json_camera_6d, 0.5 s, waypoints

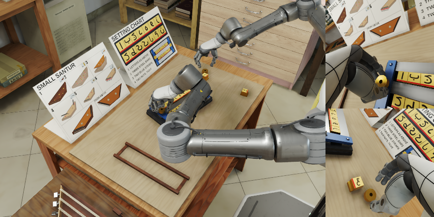R 223 -228 1605, 0 72 70, -100 -1 1, 46, tips 13 20 134, 25 82 136, 7 82 135, -11 43 71. L -3 2 1352, 0 71 70, 99 7 -8, 23, tips 15 -30 134, 26 -70 135, 7 -70 135, -11 -47 60. Base. Camera 1843, 0 -72 -70
{"right": {"position": [0.223, -0.228, 1.605], "rotation": [-0.012, 0.698, -0.716, -1.000, -0.007, 0.010], "gripper": 0.046, "thumb": [0.013, 0.020, 0.134], "index": [0.025, 0.082, 0.136], "middle": [0.007, 0.082, 0.135], "ring": [-0.011, 0.043, 0.071]}, "left": {"position": [-0.003, 0.002, 1.352], "rotation": [0.106, -0.697, 0.709, 0.994, 0.073, -0.077], "gripper": 0.023, "thumb": [0.015, -0.030, 0.134], "index": [0.026, -0.070, 0.135], "middle": [0.007, -0.070, 0.135], "ring": [-0.011, -0.047, 0.060]}, "base": [0.000, 0.000, 0.000]}

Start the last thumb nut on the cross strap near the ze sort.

{"right": {"position": [0.222, -0.225, 1.606], "rotation": [-0.011, 0.698, -0.716, -1.000, -0.006, 0.010], "gripper": 0.043, "thumb": [0.014, 0.022, 0.134], "index": [0.025, 0.081, 0.136], "middle": [0.007, 0.082, 0.135], "ring": [-0.011, 0.043, 0.071]}, "left": {"position": [-0.003, 0.003, 1.353], "rotation": [0.107, -0.697, 0.709, 0.994, 0.073, -0.078], "gripper": 0.008, "thumb": [0.015, -0.051, 0.128], "index": [0.024, -0.058, 0.132], "middle": [0.007, -0.061, 0.132], "ring": [-0.011, -0.047, 0.060]}, "base": [0.000, 0.000, 0.000]}
